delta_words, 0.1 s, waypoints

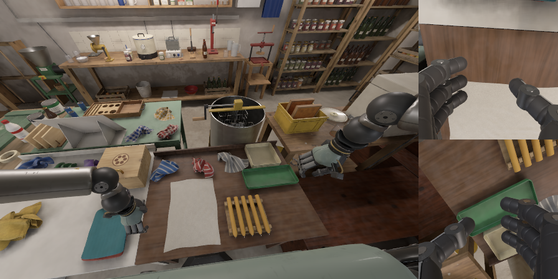R 400 493 290, -9 100 3, -96 -10 26, 30, tips 0 -25 145, 23 23 146, 0 23 146, -23 23 146. L -293 681 167, 0 100 0, -10 0 99, 49, tips 0 34 145, 23 -33 147, 0 -33 147, -23 -33 147. Base. Camera 815, 0 73 69, 100 0 0

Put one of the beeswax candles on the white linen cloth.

R left 12 down 56 near 22 tipnear 2 cw 8 tipleft 4 open 1t500500500i500500500m500500500r500500500 L left 1 open 1t500500500i500500500m500500500r500500500 B501500500
